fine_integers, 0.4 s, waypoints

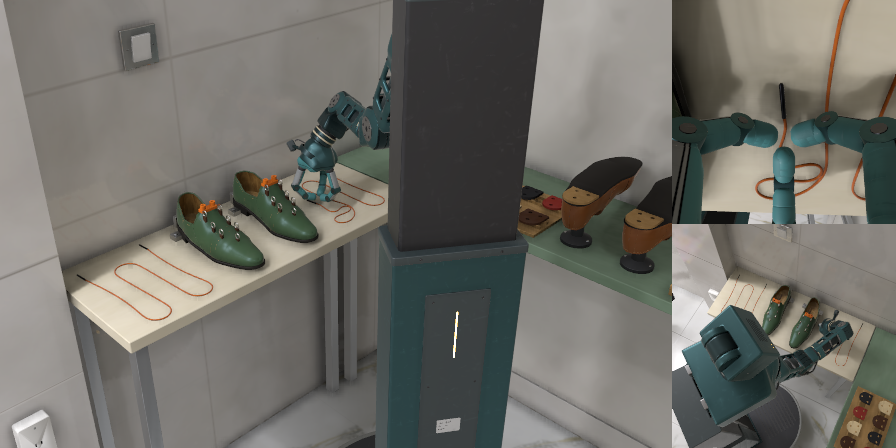R 500 139 18, -1 0 -100, 13 -99 0, 14, tips 0 -15 136, 13 8 137, -13 8 136. Base. Camera -1230 386 934, 86 -14 -49, -17 -99 -1
49953,13934,1849,31324,2042,-108,1361,0,-1478,13643,1331,769,13660,-1314,758,13639,0,0,0

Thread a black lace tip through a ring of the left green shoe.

50283,14318,1677,31222,3216,-84,1381,0,-1438,13622,1318,815,13655,-1301,805,13633,2,0,1
